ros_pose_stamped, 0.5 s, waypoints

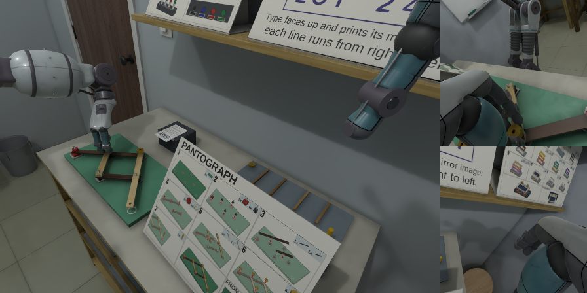R 590 -99 522, 0 -1 -100, 87 -50 0, 119, tips 21 -14 152, 30 130 154, 6 130 155. L 413 691 69, 1 -1 -100, 34 94 -1, 19, tips 21 -36 154, 34 -75 154, 8 -75 154. Base. Camera 334 -136 609, 48 66 -58, 83 -56 6
right_pose: {position: {x: 0.5902, y: -0.0990, z: 0.5216}, orientation: {x: 0.866, y: 0.500, z: -0.003, w: 0.002}}
right_gripper: {position: 0.1190}
right_thumb: {thumb_x: 0.0213, thumb_y: -0.0136, thumb_z: 0.1519}
right_index: {index_x: 0.0299, index_y: 0.1296, index_z: 0.1536}
right_middle: {middle_x: 0.0058, middle_y: 0.1303, middle_z: 0.1545}
left_pose: {position: {x: 0.4128, y: 0.6907, z: 0.0691}, orientation: {x: 0.171, y: 0.985, z: -0.006, w: 0.004}}
left_gripper: {position: 0.0186}
left_thumb: {thumb_x: 0.0214, thumb_y: -0.0360, thumb_z: 0.1537}
left_index: {index_x: 0.0340, index_y: -0.0747, index_z: 0.1544}
left_middle: {middle_x: 0.0083, middle_y: -0.0754, middle_z: 0.1542}
base: {forward: 0.0000, left: 0.0000, turn_left: 0.000}

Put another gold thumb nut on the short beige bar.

right_pose: {position: {x: 0.5903, y: -0.0988, z: 0.5216}, orientation: {x: 0.866, y: 0.500, z: -0.003, w: 0.002}}
right_thumb: {thumb_x: 0.0212, thumb_y: -0.0135, thumb_z: 0.1519}
left_pose: {position: {x: 0.4129, y: 0.6908, z: 0.0683}, orientation: {x: 0.172, y: 0.985, z: -0.006, w: 0.004}}
left_gripper: {position: 0.0347}
left_thumb: {thumb_x: 0.0214, thumb_y: -0.0283, thumb_z: 0.1532}
left_index: {index_x: 0.0341, index_y: -0.0869, index_z: 0.1544}
left_middle: {middle_x: 0.0083, middle_y: -0.0854, middle_z: 0.1541}
base: {forward: 0.0000, left: -0.0001, turn_left: 0.000}
